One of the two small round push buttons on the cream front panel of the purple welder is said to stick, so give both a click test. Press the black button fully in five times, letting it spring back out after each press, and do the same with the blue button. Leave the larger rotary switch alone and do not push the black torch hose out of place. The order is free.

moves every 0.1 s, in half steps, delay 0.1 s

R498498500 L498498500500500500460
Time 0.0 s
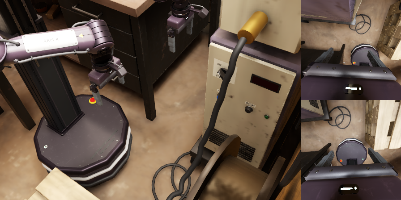C550 R449704431500600500441500419110e394612387 L515695482500600500441500419110e432642521

L497494495497496497460
R498498499 L497486486492488494460
R495498495 L496478476487482491500
R492500494 L498472469484476487460
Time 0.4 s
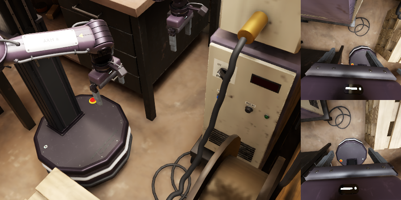C550 R449704430500600500441500419110e394612387 L515693480503600496446498416092e431642521

R492500492 L497470466484472487460
R489498490 L499468465482472488460
R489498488 L502468467482472486460
R488500486 L502470467484472486460
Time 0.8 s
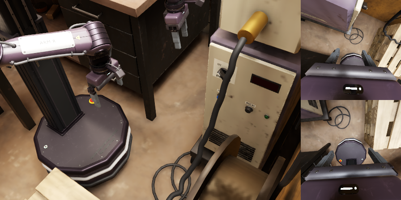C550 R447704428500600500441500419110e391612385 L515686471517597484467490406060e424642519

R486498485 L504468466484472486460
R485498483 L504468468482472488460
R485500481 L505468470482472488468
R485500483 L505470470482472486500
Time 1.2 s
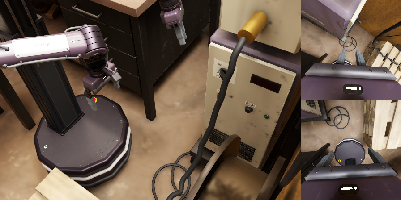C550 R445704425500600500441500419110e389612383 L516679465529593478484482403030e422642520

R485498483 L505470472482472486500
R485498483 L508468473484472486500
R485500483 L508470473484472486500
R486498485 L508470473482472486500
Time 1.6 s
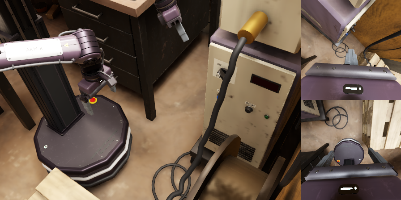C550 R441704420500600500441500419110e384611379 L518672457546585474505468405000e423642525

R486498485 L508470475482472486500
R488500486 L509472477482472486500
R489500488 L509474479482472486500
R492498492 L509474479482474486500
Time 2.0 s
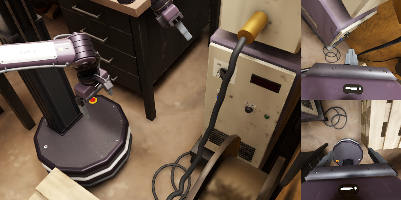C550 R439704417500600500441500419110e382610378 L520667453559577474519456412000e425642526

R492498494 L510474481482474486500
R495500495 L508474483482472486500e512500481
R495500497 L507476486481474484500
L507478488481474484500
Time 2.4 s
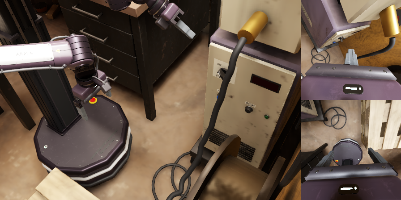C550 R438704415500600500441500419110e380610377 L523661448573565478531439427000e427642522

L507480488481474484500
L507480488481474484500
L506482492480476485500
L506482492480476485500
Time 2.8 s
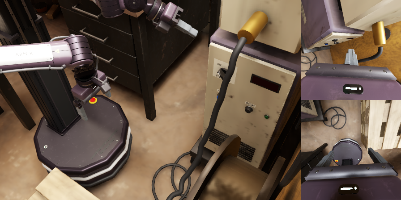C550 R438704415500600500441500419110e380610377 L525657445584552485536426444000e425642516

L505486495478476485500
L505486497477478483500
L504490499480478485500
L504490501480480487500e510496481
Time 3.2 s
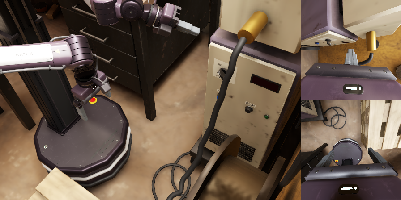C550 R438704415500600500441500419110e380610377 L526654444591541492535415462000e424641512

L502492501482484488500e516498490
L501494504487488491500
L500498502490492494500
hold
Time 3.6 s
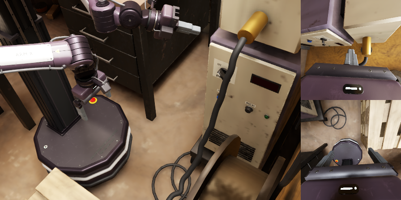C550 R438704415500600500441500419110e380610377 L527653444594533498532408476000e425641509

L499498502
hold
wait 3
R499498502 L499498504
L500498506
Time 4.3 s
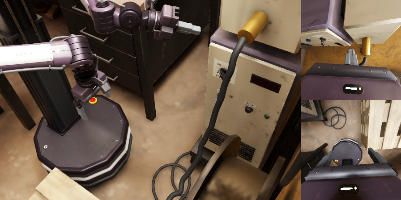C550 R438704415500600500441500419110e380610377 L527653444595533498531408477000e425641509

hold
R499498502
hold
L499500502
R499502502 L499504502
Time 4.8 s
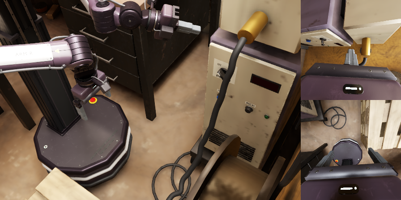C550 R438704415500600500441500419110e380610377 L527653444595533498531408477000e425641509

R499510502e506506499 L499510502e503510497
R499516502e506514499 L499516502e505520497
R500522502e502524500 L499522502e503526497
R500528500e502530500 L500528502e503530495
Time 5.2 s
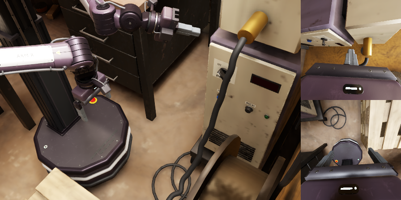C550 R437706416500600500441500419110e380611376 L527656444594533498531408477000e425643509

R500534500e502538500 L499534502e503536495
R500540502e502542501 L498540500e503540497
R499548502e503544503 L499546502e501540498
R499550502e501544504 L499548502e501540498
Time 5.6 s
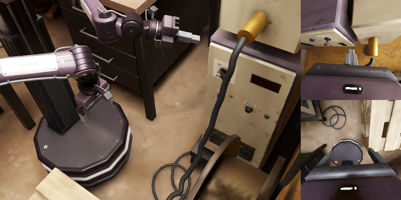C550 R438715415500600500441500419110e380619376 L527664444594533498531408477000e425651509

R499544502e500542502 L499546502e501540498
R499538502e502540500 L499540502e503540497
R500540502e502540501 L499540502e503540497
R500538502e502540501 L500536502e503538495
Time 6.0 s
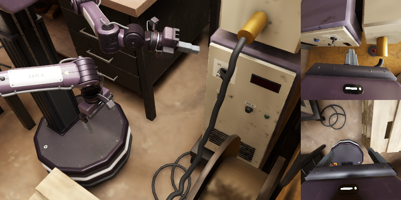C550 R438726416500600500441500419110e380631377 L526675444595533498531408477000e425662509

R499536502e500540500 L500536502e503538495
R498538500e500540500 L499538502e501540498
R498538500e502540500 L499538502e501540498
R498540500e502540500 L499540502e503540497
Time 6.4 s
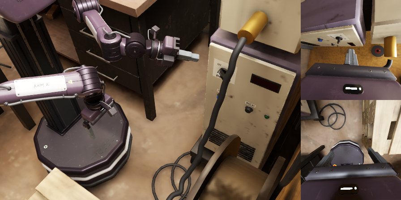C550 R438735415500600500441500419110e380640377 L527684444595533498531408477000e425671509

R500538502e502540500 L498538500e503540497
R500540502e502542501 L499540502e503540497
R500538502e502540501 L500538502e501540496
R499538502e502540500 L500538502e501540496
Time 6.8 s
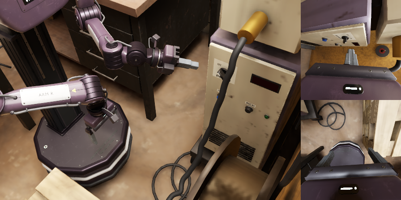C550 R438745415500600500441500419110e380649377 L527694444595533498531408477000e425680509

R499540502e500542500 L499540502e503540497
R498540500e500542500 L499540502e503540497
R500536500e502540500 L499536502e503540497
R500540502e502540501 L499538502e501540498
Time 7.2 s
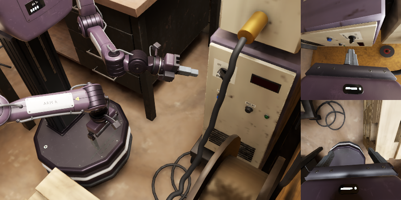C550 R438754415500600500441500419110e380658377 L527703444595533498531408477000e425690509

R500540502e502540501 L499540502e501538498
R498536500e500538500 L500538502e503538497
R498534500e500538500 L500536500e503538495
R499538502e502540501 L498538500e501538496
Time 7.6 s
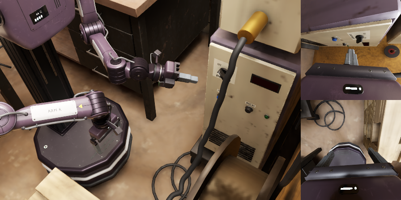C550 R438761415500600500441500419110e380665377 L527710444595533498531408477000e425696509

R500538502e502540501 L499538502e501540498
R500538502e502540500 L499538502e501540498
R500538500e502540500 L499538502e503540497
R498540500e500540500 L499538502e503540497
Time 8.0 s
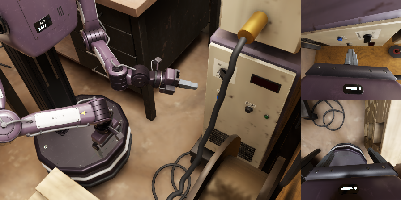C550 R438770416500600500441500419110e380674377 L527719444595533498531408477000e425705509

R498540500e500540502 L500540502e501540498
R499538502e502540501 L500538502e501538498
R500538502e502540501 L499538502e501538498
R500538502e502540501 L498538500e503538497
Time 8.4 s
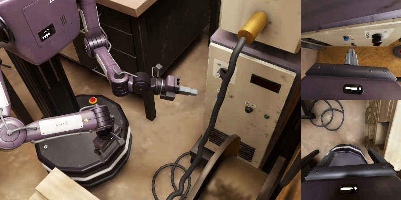C550 R438780416500600500441500419110e380685377 L527729444595533498531408477000e425716509

R500538500e502540500 L498538500e503538497
R498536500e502538500 L500536502e501540498
R498536500e500540500 L500536502e501540498
R500536502e500540500 L499536502e501540498
